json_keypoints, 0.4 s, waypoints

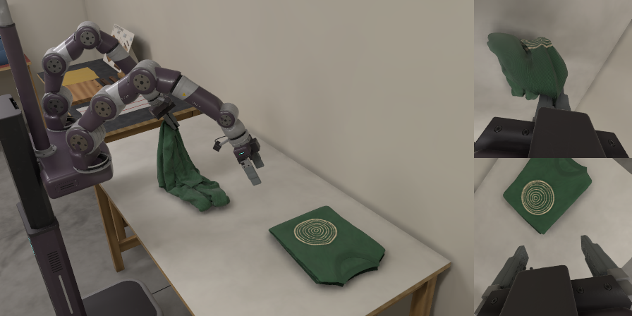R 494 -564 317, 29 -25 -92, -65 -76 0, 94. L 470 21 275, 40 -17 -90, 92 4 40, 8. Base. Camera -229 -1668 1137, 44 75 -50, 84 -54 -6
{"right": {"points": [459.2, -534.7, 427.7, 531.4, -520.8, 317.1, 457.6, -607.7, 316.8]}, "left": {"points": [422.0, 41.6, 383.3, 483.0, 21.2, 281.1, 457.4, 20.1, 269.8]}, "base": [0.0, 0.0, 0.000]}

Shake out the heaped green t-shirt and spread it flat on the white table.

{"right": {"points": [459.0, -535.2, 427.6, 531.1, -521.3, 316.8, 457.3, -608.2, 316.6]}, "left": {"points": [429.5, 81.5, 329.1, 478.0, 70.7, 219.2, 454.8, 70.3, 211.7]}, "base": [0.0, 0.4, 0.000]}
